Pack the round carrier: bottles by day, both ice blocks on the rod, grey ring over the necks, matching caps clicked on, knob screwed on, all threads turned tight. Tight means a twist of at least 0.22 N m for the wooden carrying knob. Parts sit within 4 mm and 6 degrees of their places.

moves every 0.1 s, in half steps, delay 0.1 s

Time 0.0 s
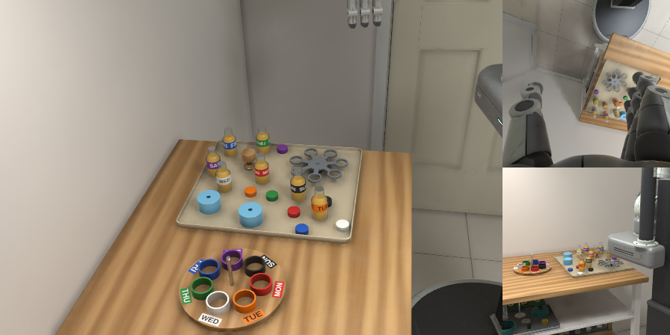C534 R558622602500600500502500400152t500408676i530590678m500590678r470590678e632521545

hold
Ri500503499r500503499
Ri500513494r500513494
Ri500520490r500520490
Ri500528483r500528483
Ri500522485r500522485
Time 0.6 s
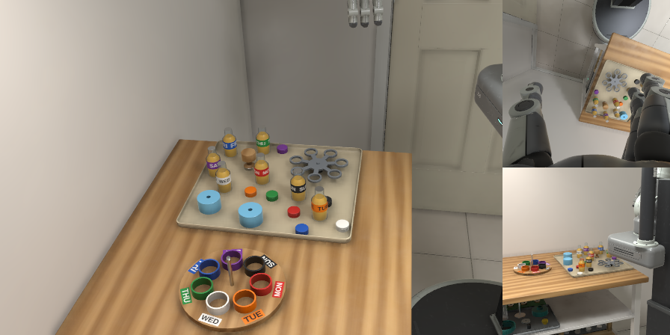C534 R558622602500600500502500400152t500408676i530606671m500590678r470606671e632521545

Ri500512491r500512491
Ri500506495r500506495
Ri500503497r500503497
Rt500501500m500499500
R496498497500502500500t500509500m500491500
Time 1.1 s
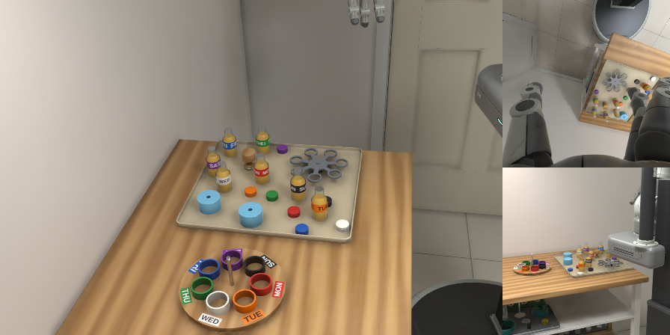C534 R558622602500600500502500400152t500407676i530622659m500590678r470622659e632521545

R492496493499508498500t500512500m500488500
R482504486499516498500t500511499m500489499
R472514478500524496500t500509499m500490499
R465522472500530496500t500508500m500489500
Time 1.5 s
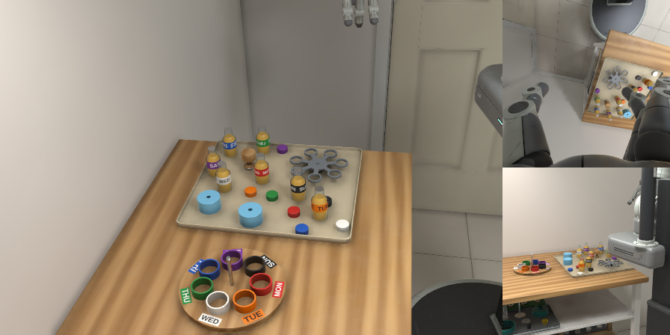C534 R556622600501600500493500400134t500420676i530621660m500577678r470621660e632522546

R461528469498534496500t500507500m500488500
R463532469497534495500t500507500m500488500
R463536469497534495500t500507500m500488500
R461536468497536495500t500507500m500488500
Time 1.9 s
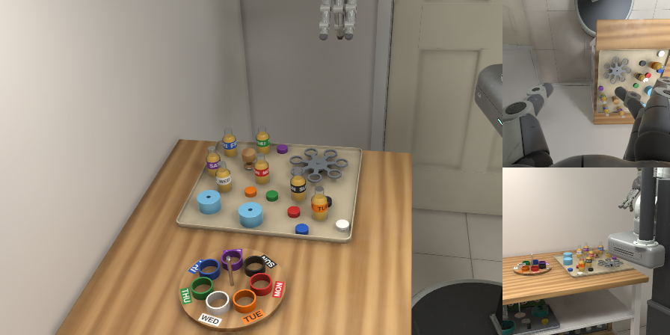C534 R547629593505600498467499405111t500428676i530621660m500563678r470621660e626524551

R461534469498536496500t500508500m500488500
R461534469496534497500t500509500m500488500
R463536469496534497500t500509500m500488500
R461536469496536497500t500510499m500488500
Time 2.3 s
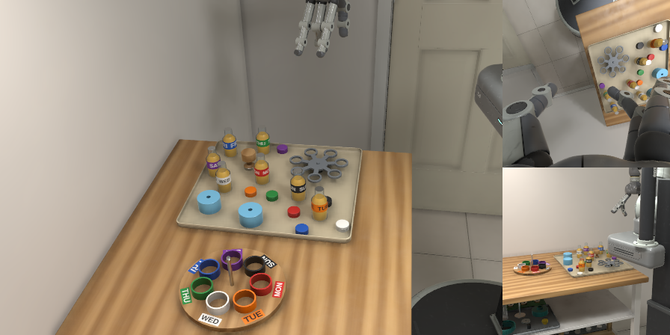C534 R539637586508599493443499418089t500436676i530621660m500548678r470621660e618528557

R461534469496536497500t500510500m500488500
R461534469495534498500t500510500m500489500
R463534469495534498500t500509500m500495500
R461534469496536500500t500511500m500496500
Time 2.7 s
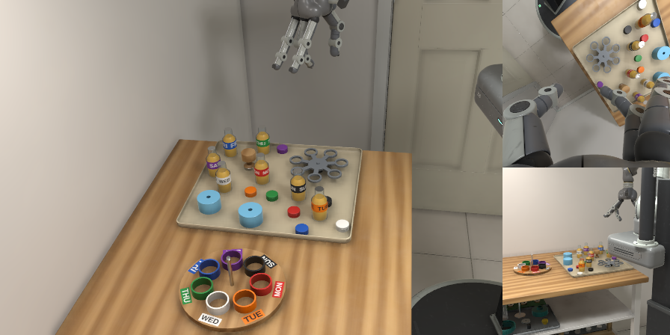C534 R530645580508599488422499437064t500447676i530621660m500535678r470621660e610533561

R463536469496536500500t500512500e473522517
R464536470496534500500t500512500m500498500
R462534471494534501500t500512500
R464534470494534501500t500506498i500502498m500488497r500502498
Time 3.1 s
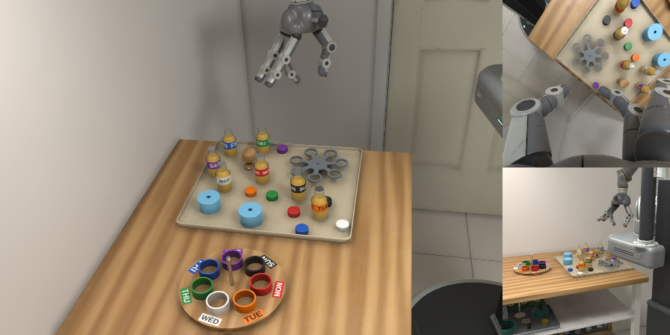C534 R522653573505598483408498461049t500460676i530621660m500532678r470621660e603537564

R465536468496536500500t500504500i500504496m500499500r500504496
R463534469496536500500t500506498i500503497m500492498r500503497
R464534470494534501500t500502500i500505496m500505501r500505496
R464534470495534503500r500503497
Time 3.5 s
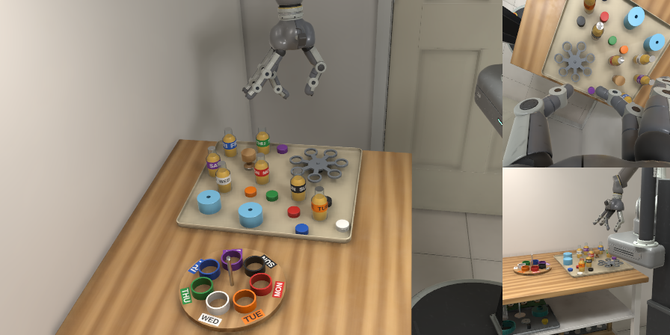C534 R513660566501597478401498488036t500466675i530620661m500526677r470620661e597542565

R464534470495536503500t500499501r500505496
R465534468495536503500m500503501r500502498
R465536468495536504500
R466534470495536504500
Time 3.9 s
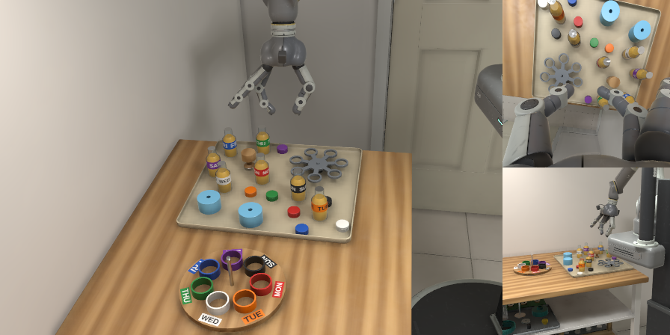C534 R505668559494596474401498516042t500466676i530625657m500531678r470624657e591546565

R466534470495534504500
R465536468495534504500
R465534468495536504500
R468532469495534504500
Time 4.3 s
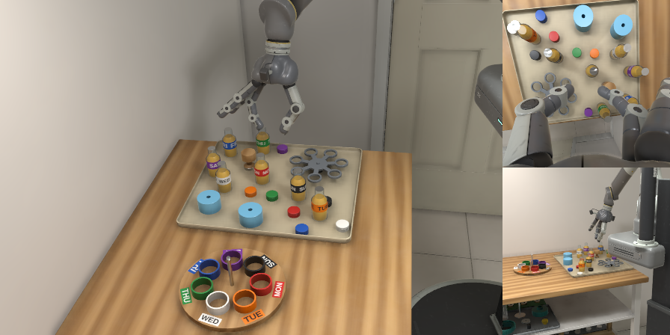C534 R497676552485595474409497542042t500466676i530625657m500532678r470624657e585549563

R469530472495532504500
R475524479498526505500
R484518485500516504500
R493508490499508503500
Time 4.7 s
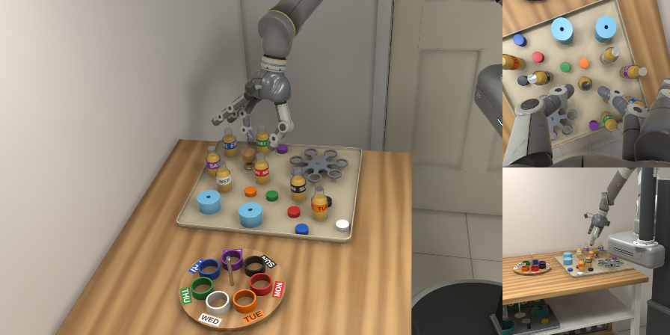C534 R490682547477594476421496561042t500466676i530625657m500532678r470624657e580551560

hold
R500500500
hold
Rt500501500m500499500
R499506503t500505500m500495500
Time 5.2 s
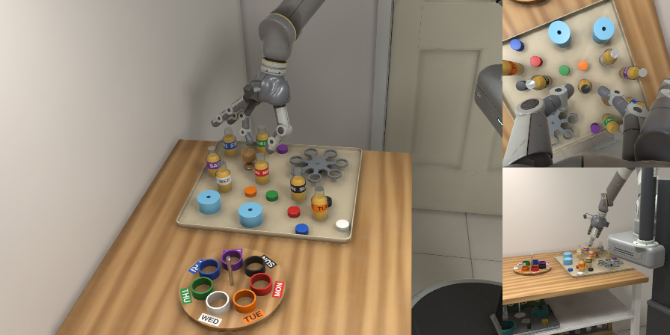C534 R490683546475594476422496563042t500466676i530625657m500532678r470624657e579551559

R499514503
R499522503t500505500m500495500
R499526503t500505500m500495500
R499526503t500505500m500495500
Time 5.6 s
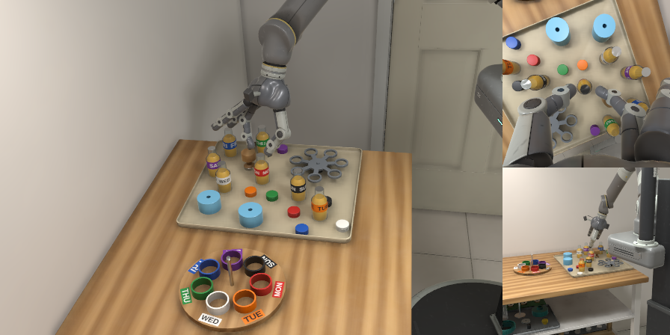C534 R489687546475594476422496563032t500471676i530625657m500526678r470624657e578553560

R501528502t500505500m500495500
R500526500t500505500m500495500
R500522500t500505500m500495500
R500514500t500505500m500495500
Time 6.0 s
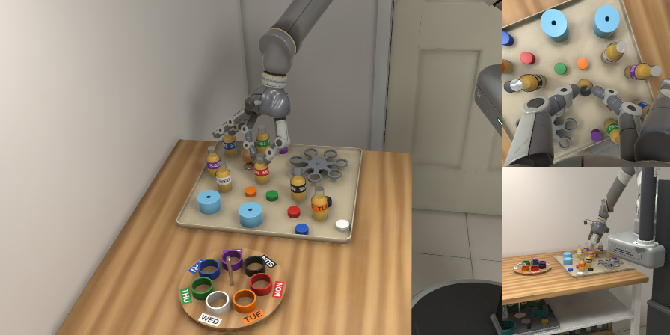C534 R490693547476594476422496563021t500476676i530625657m500520678r470624657e576557562

Rt500501500m500499500
Rt500505498i500498502m500491496r500498502
Rt500510496i500494505m500483493r500493506
Rt500514494i500493506m500478490
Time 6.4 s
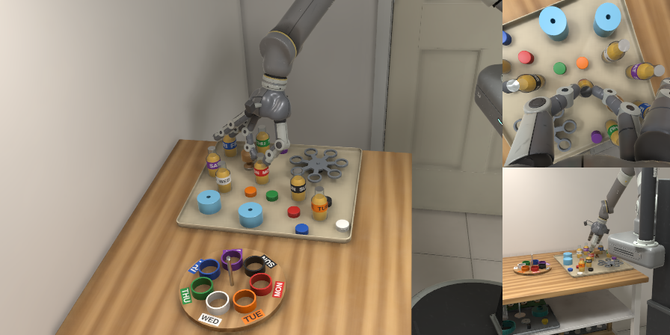C534 R490694547475594476422496563017t500478676i530624658m500519678r470624658e575558562

Ri500493506m500479491r500492506
Rt500514495i500492506m500479491r500492506
Ri500492506r500492506
Rt500513495i500492506r500492505
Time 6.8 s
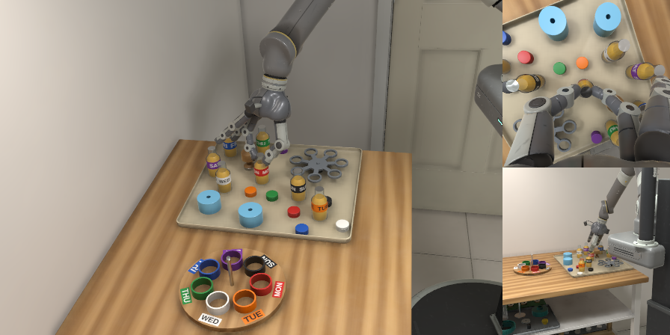C534 R490694547475594476422496563016t500479675i530615665m500518678r470614666e575558562

R500490500i500492505r500492505
R499478498r500492505
R499462483500504500500i500497502r500492505
R501448460500506500500i500496502r500493504
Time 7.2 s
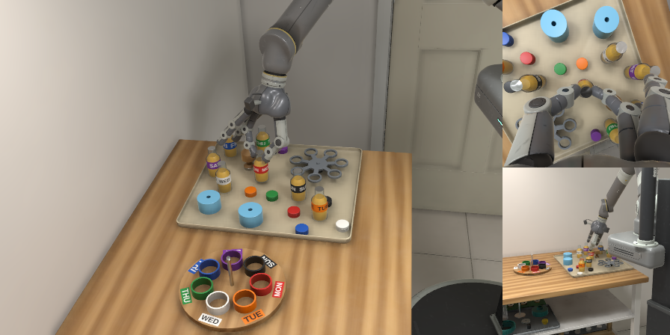C534 R489691546475594476423496563016t500479675i530605671m500518678r470604672e576557562

R503450435502510499500e511458453
R500462414502514499500e503462441
R498476402500514500500i500497502r500498501e496470429
R499486399500514500500i500496502
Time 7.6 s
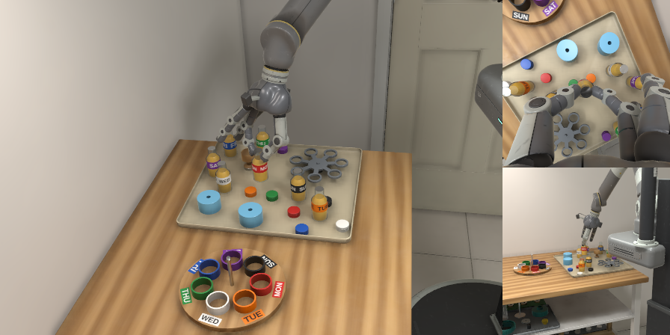C534 R489681530473594479428495570016t500479675i530602673m500518678r470599675e578548551

R501492398500516500500
R501494398500516500500i500499500
R501498398500514500500i500499500
R499500399500514500500i500498501
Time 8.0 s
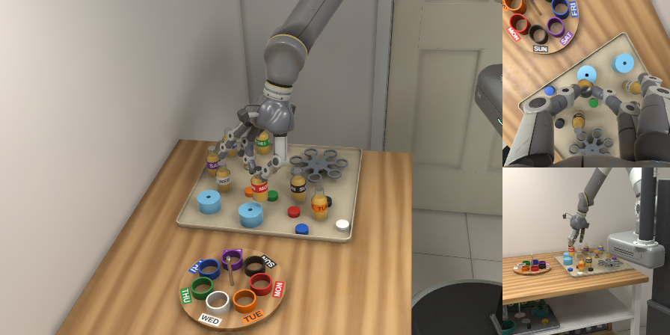C534 R489680508471594482437496578016t500479675i530598675m500518678r470598675e576543534

R499500399500516500500
R498500397500516500500i500497501
R500500396500514500500
R501502398503514501500
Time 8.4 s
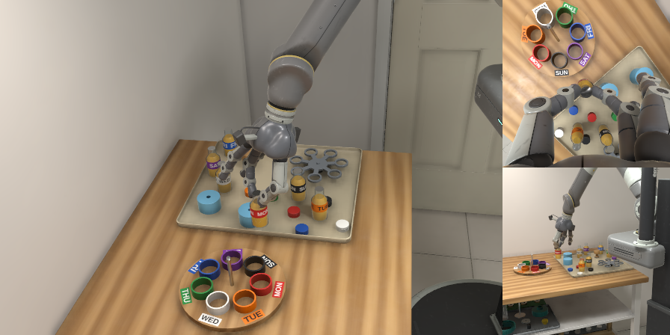C534 R488680485469594485447496585016t500479675i530595676m500518678r470598676e575543514

R499500399501516502500
R500500396500516500500
R499504403500514500500
R501510411501512502500
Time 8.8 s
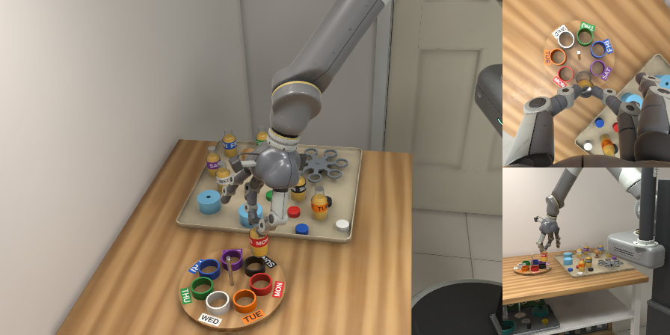C534 R488681462468594489457496590016t500479675i530595676m500518678r470598676e577545493

R500514434501510502500
R500518458501506502500
R499512483
R500504496
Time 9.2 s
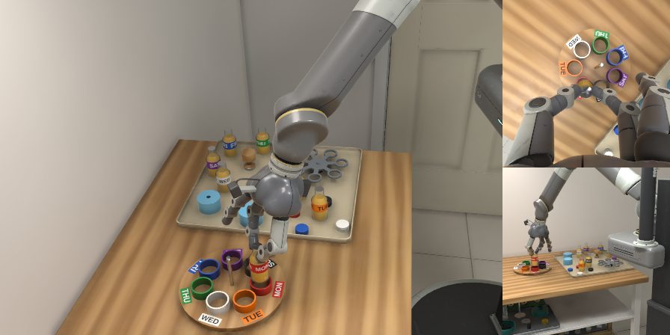C534 R488684450467594491463496593016t500479675i530595676m500518678r470598676e578550479

R502498499500500500500
hold
R500500500
R499504503
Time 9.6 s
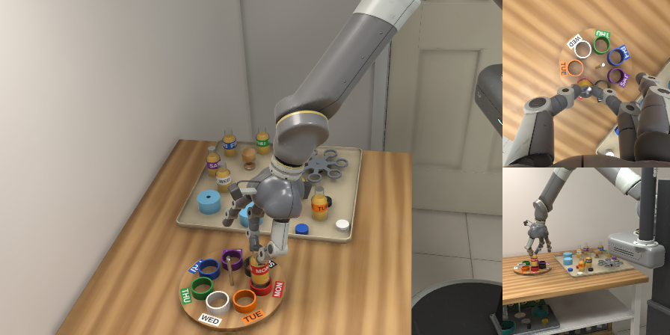C534 R488684449467594492463495593016t500479675i530595676m500518678r470598676e579551478

R499510503
R501516502
R500520500
R500522500
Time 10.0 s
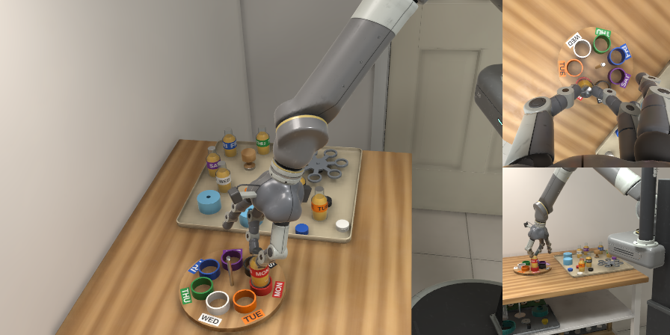C534 R488687450467594492463495593016t500479675i530595676m500518678r470598676e577552478

R500520500
R500514500
hold
R501500502
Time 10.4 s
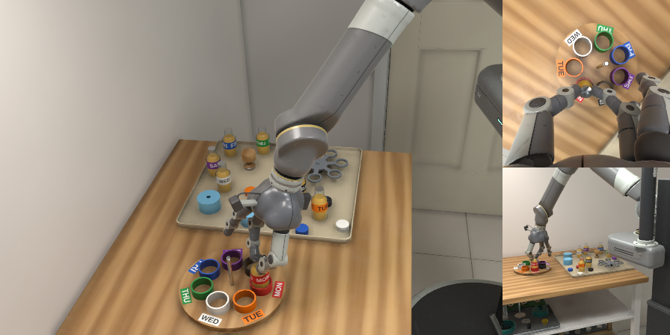C534 R488691450467594491463495593016t500479675i530595676m500518678r470598676e576555477

hold
Rm500480492
Rt500506498m500490497
R500500500500502500500t500499500m500500501
Rt500498500m500501500
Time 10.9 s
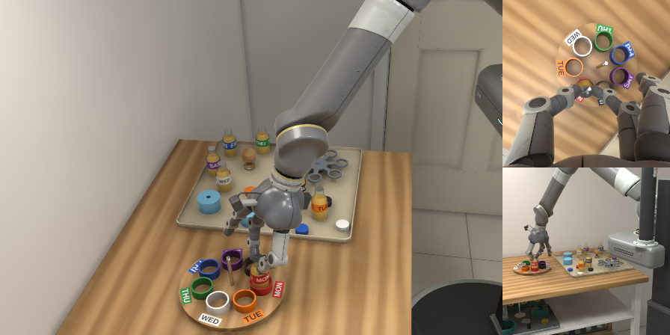C534 R488691450467594491463495593017t500479675i530595676m500518678r470598676e576555477

Rt500497500m500503500
Rt500497500m500504499
R500498500t500491500i500510495m500510500r500509495
R500488500t500490500i500517491m500510500r500516491
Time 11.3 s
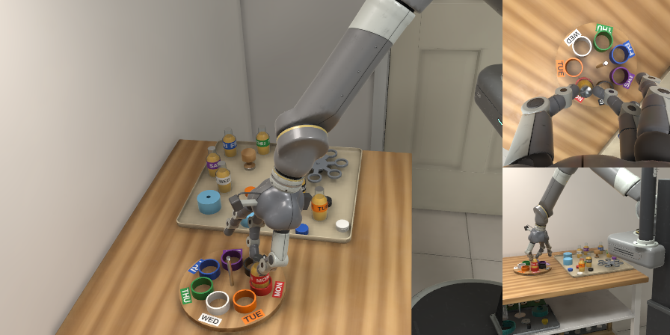C534 R488691450467594492464495593024t500475676i530595676m500522678r470598675e576555477

R500474500t500493500i500517490r500516490
R510458513499506498500i500516489m500504500r500512491e518470516
R523446535501512497500i500514489r500506495
R537450560502518495500t500499500i500511492r500507494
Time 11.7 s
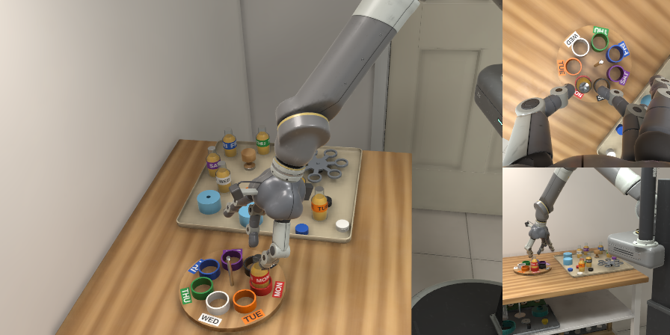C534 R489684452467594493467496594041t500467676i530615664m500531678r470612667e578551479

R549468576503522492500i500507495
R554486587503526492500r500506495
R556498591502528490500i500501499
R556506591502528490500
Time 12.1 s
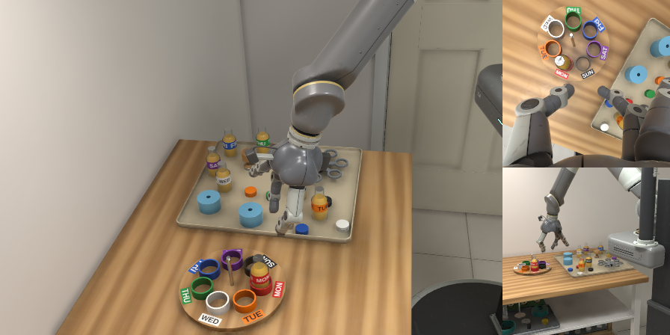C534 R500678469471596499484496599042t500466676i530624657m500531678r470614666e587541483

R555510594502528490500
R556512591500528491500r500506495
R556512591500528491500i500502498
R554514587500526491500
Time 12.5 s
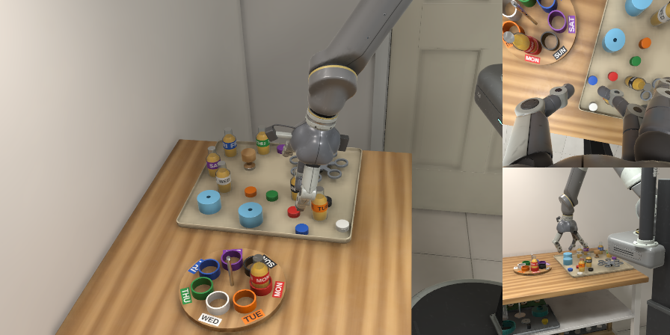C534 R513680489477597504505497600042t500466676i530623659m500531678r470615665e590536488

R549518581500524491500r500505496
R538522562501518493500r500505496
R524524537500512496500i500503497r500505496
R510518517501506497500r500505496
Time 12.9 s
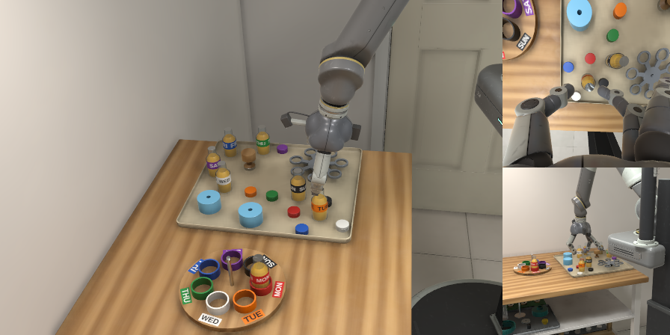C534 R523684505483598507521496598042t500466676i530623659m500531678r470620662e590535494

R503508507r500504496
hold
Rr500504496
Ri500502498m500499500r500504496
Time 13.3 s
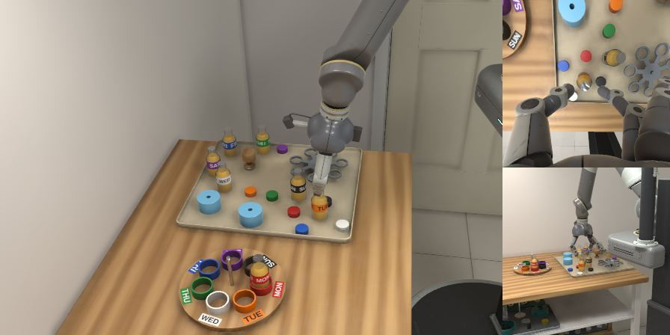C534 R524686506484598508522496597042t500466676i530622659m500531678r470621661e589536494

R499504498t500505500m500495500r500504496
R500514500
R498522501m500495500
R498526501t500504500m500495500
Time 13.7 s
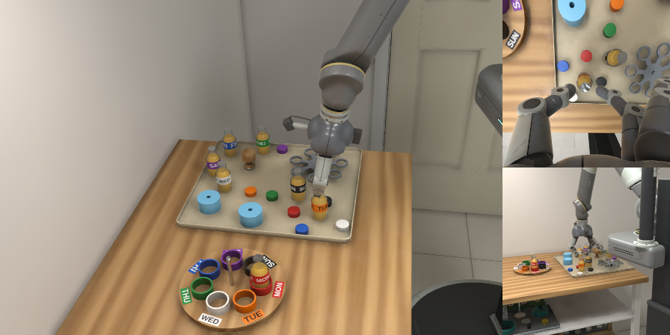C534 R524688506484598508522496597034t500470676i530621660m500527678r470620661e588536494

R500526500t500504500m500495500
R502522499t500504500m500495500
R500514500t500504500m500495500
R500506500t500504500m500495500
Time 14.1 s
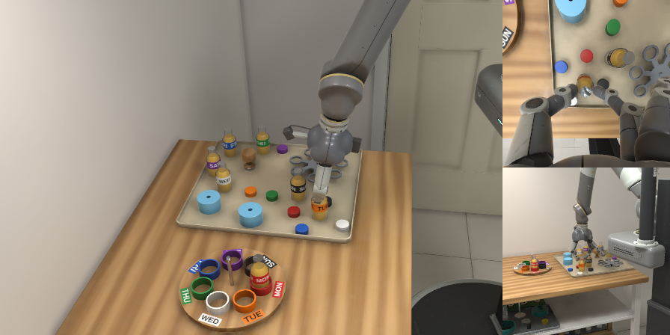C534 R523693506484598508522496597024t500474676i530621660m500522678r470620661e584540493

Rt500504500m500495500
Rt500504500m500499500
Rt500502499m500495498r500504496
Rt500507497i500499500m500486494r500501499
Rt500512495i500496503m500479491r500497502
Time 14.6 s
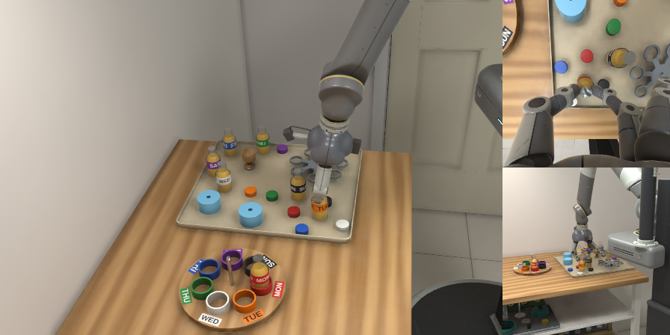C534 R523694506484598508522496597019t500477676i530621660m500519678r470620661e583540493

Rt500513495i500493506m500479491r500494504
Rt500513495i500494504r500494504
Ri500496503r500497502
Ri500496503
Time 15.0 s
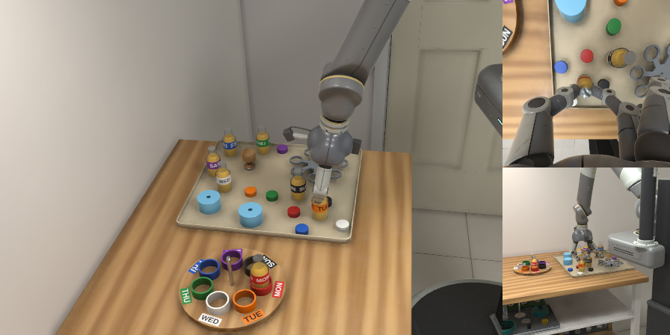C534 R523694506484598508522496597016t500478675i530613667m500517677r470609670e583540493

R500490500i500494504r500502499
R500476500i500497502
R500452500
R500426500i500499500r500501499e555462509
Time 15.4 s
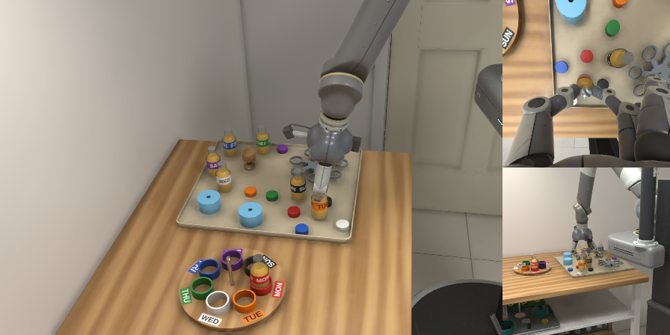C534 R523691506484598508522496597016t500478675i530607671m500517677r470607671e585539493

R497410495500498500500e565458512
R492402488502496499500e565460512
R477420465502492499500i500495503
R457452436502488499500
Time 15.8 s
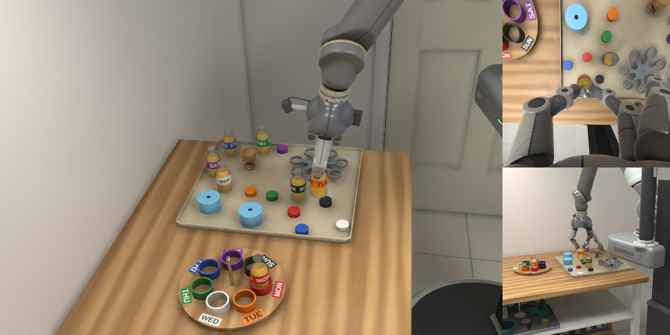C534 R523673505484598508521496598016t500478675i530605671m500517677r470604673e598530496

R446478417502484499500
R442490410500482500500
R443494412498480501500
R444496414498480501500
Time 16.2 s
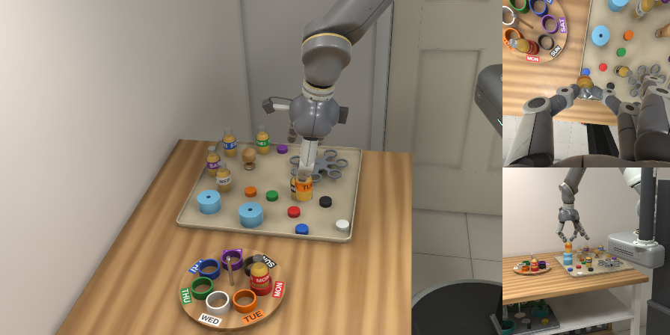C534 R512666488483598507510495599016t500478675i530601674m500517677r470603673e597532490

R444498414500482500500
R443496412500482500500
R443496412498480501500
R444496414498480501500
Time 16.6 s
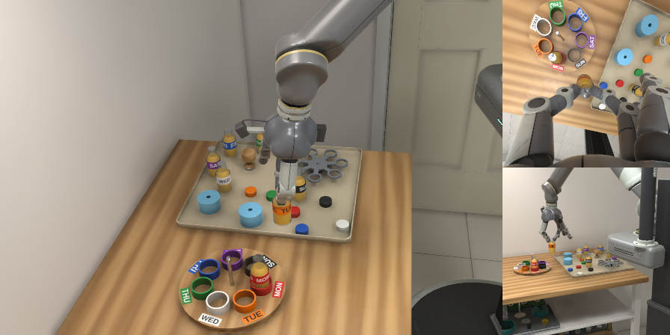C534 R499665469483598504495495600016t500478675i530601674m500517677r470603673e590540483

R444496414498482501500
R443496412499482503500
R447510419499484503500
R454536431498484501500
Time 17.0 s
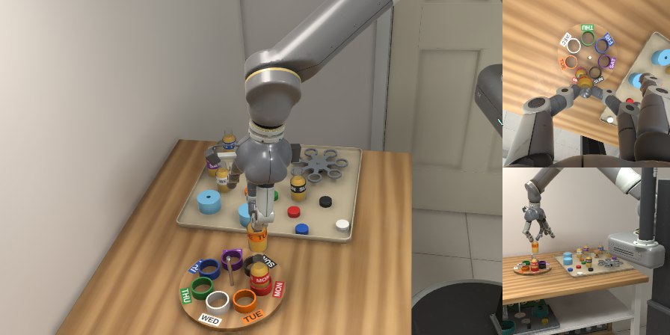C534 R486664449483598502481495598016t500478675i530601674m500517677r470603673e581550476

R468562455498490501500
R487578482
R499570498
R502548504
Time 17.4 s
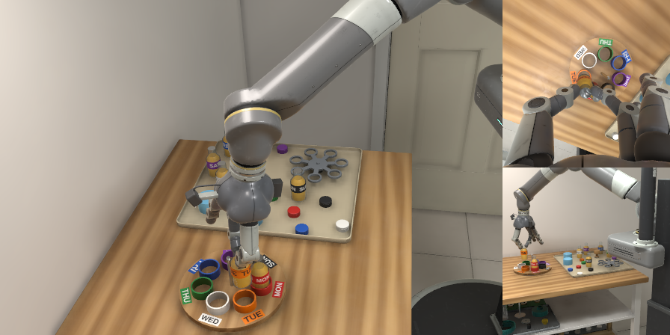C534 R479677438483599500473495596016t500478675i530601674m500517677r470603673e573563470

R502526504
R501510502
hold
hold
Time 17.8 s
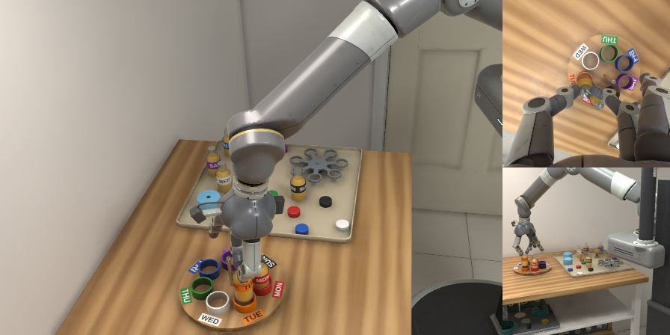C534 R479684438482598500474495596016t500478675i530601674m500517677r470603673e572566469

R499506503
R499514503
R501520502500498500500
R500520500
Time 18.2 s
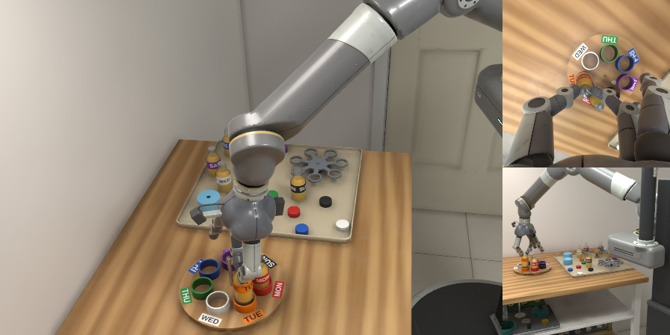C534 R479686439482598500474495596016t500478675i530601674m500517677r470603673e571567469

R500520500
R500520500
hold
R501502502
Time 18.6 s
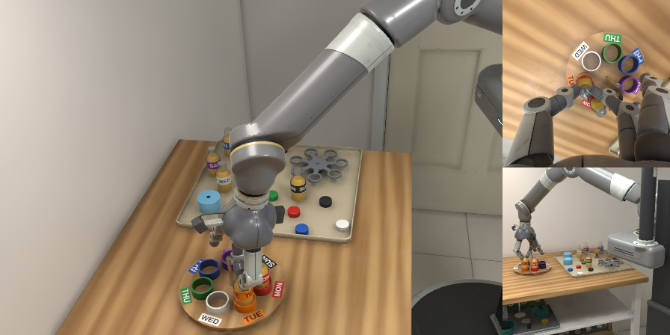C534 R479690439482598500473495596016t500478675i530601674m500517677r470603673e570570469

hold
R500500500
Rt500510496m500485494r500504498
Rt500503499m500495498r500501499
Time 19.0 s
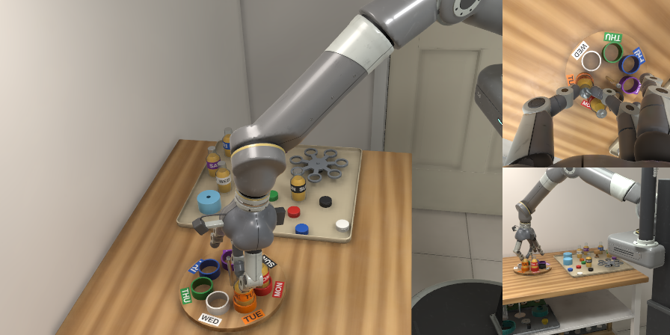C534 R479691439482598500473495596016t500478675i530601674m500517677r470603673e570570469

R500500500500502500500t500499500m500501500r500499500
Rt500498500m500502500r500499501
Rt500497500m500503500r500496502
R501498502t500496500m500503500
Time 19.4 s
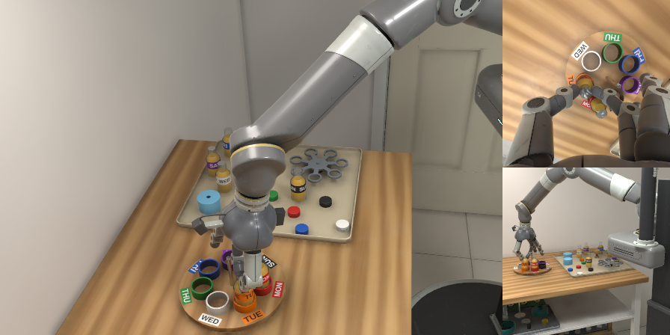C534 R479691439482598500474495596020t500476675i530601674m500520678r470603673e570570469

R501494502t500489500i500512493m500512500r500511493
R500482500t500492500i500514491m500510500r500516489
R500470504500502500500r500518487
R497454526500504500500i500512490r500513490
